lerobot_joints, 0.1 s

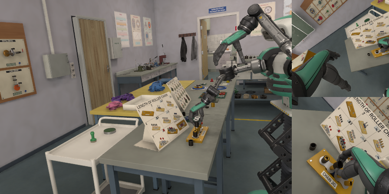R joints 80 29 -95 98 39 -69 81, 531 -24 92, 0 2 -100, 100 1 0, 21, tips 16 29 124, 24 65 125, 7 64 125, -10 43 56, -22 42 51. L joints 97 68 -41 118 87 -110 44, 386 279 487, 0 0 -100, -100 0 0, 96, tips 15 12 123, 21 -106 124, 4 -106 125, -13 -107 122, -28 -104 102. Torso joints 297. Base. Camera 582 1341 584, 18 -96 -22, -98 -17 -9
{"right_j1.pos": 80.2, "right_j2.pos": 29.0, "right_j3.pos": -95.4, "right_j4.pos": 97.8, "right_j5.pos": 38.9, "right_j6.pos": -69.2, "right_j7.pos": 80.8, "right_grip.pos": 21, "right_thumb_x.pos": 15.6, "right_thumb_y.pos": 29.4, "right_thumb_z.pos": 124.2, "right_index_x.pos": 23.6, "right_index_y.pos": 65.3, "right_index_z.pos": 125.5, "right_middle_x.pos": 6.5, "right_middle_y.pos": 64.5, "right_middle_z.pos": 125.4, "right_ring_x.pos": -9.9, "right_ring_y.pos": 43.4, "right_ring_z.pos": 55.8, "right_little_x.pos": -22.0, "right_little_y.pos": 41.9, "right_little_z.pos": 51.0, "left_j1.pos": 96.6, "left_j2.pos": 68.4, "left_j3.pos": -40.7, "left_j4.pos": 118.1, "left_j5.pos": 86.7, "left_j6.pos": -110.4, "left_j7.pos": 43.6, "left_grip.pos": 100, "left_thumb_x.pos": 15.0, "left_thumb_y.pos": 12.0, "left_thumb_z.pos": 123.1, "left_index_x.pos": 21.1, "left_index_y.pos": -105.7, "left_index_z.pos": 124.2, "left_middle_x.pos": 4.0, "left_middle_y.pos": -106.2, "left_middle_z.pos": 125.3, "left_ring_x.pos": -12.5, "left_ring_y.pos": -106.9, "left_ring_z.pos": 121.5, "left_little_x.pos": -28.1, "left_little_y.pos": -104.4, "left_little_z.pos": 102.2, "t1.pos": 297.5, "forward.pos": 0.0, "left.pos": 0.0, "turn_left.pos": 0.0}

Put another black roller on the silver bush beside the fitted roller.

{"right_j1.pos": 79.5, "right_j2.pos": 28.8, "right_j3.pos": -95.7, "right_j4.pos": 97.4, "right_j5.pos": 38.0, "right_j6.pos": -68.6, "right_j7.pos": 81.1, "right_grip.pos": 6, "right_thumb_x.pos": 16.6, "right_thumb_y.pos": 40.5, "right_thumb_z.pos": 121.3, "right_index_x.pos": 22.3, "right_index_y.pos": 57.2, "right_index_z.pos": 123.3, "right_middle_x.pos": 6.5, "right_middle_y.pos": 60.3, "right_middle_z.pos": 124.1, "right_ring_x.pos": -10.1, "right_ring_y.pos": 42.8, "right_ring_z.pos": 55.9, "right_little_x.pos": -21.4, "right_little_y.pos": 41.5, "right_little_z.pos": 51.0, "left_j1.pos": 96.6, "left_j2.pos": 68.4, "left_j3.pos": -40.7, "left_j4.pos": 118.1, "left_j5.pos": 86.7, "left_j6.pos": -110.4, "left_j7.pos": 43.6, "left_grip.pos": 100, "left_thumb_x.pos": 15.0, "left_thumb_y.pos": 12.0, "left_thumb_z.pos": 123.1, "left_index_x.pos": 21.1, "left_index_y.pos": -105.7, "left_index_z.pos": 124.2, "left_middle_x.pos": 4.0, "left_middle_y.pos": -106.2, "left_middle_z.pos": 125.3, "left_ring_x.pos": -12.5, "left_ring_y.pos": -106.9, "left_ring_z.pos": 121.5, "left_little_x.pos": -28.1, "left_little_y.pos": -104.4, "left_little_z.pos": 102.2, "t1.pos": 297.5, "forward.pos": -0.1, "left.pos": 0.0, "turn_left.pos": 0.0}
